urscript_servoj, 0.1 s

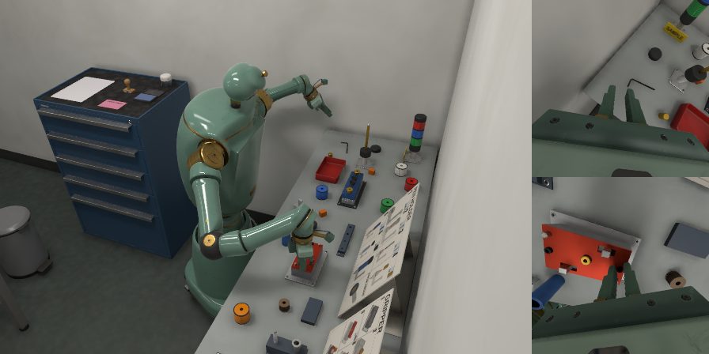R joints 55 55 -33 103 124 -141 -122, 493 -368 64, -1 1 -100, 48 -88 -1, 13. L joints 145 133 -110 140 91 -102 -118, 341 528 150, 59 27 -76, 42 -91 1, 19. Torso joints 233. Base. Camera 789 -1327 1157, -32 74 -59, 93 37 -4
servoj([0.9647, 0.9667, -0.5707, 1.8056, 2.1617, -2.4671, -2.1371]) # right
rq_move(224) # right
servoj([2.5389, 2.3273, -1.9242, 2.4499, 1.5932, -1.7807, -2.0631]) # left
rq_move(212) # left
set_torso([0.233])
set_base([0.000, 0.000, 0.0000])

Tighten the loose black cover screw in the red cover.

servoj([0.9561, 0.9665, -0.5670, 1.8150, 2.1471, -2.4598, -2.1308]) # right
rq_move(254) # right
servoj([2.5389, 2.3264, -1.9241, 2.4500, 1.5931, -1.7812, -2.0622]) # left
set_base([0.000, 0.000, 0.0001])
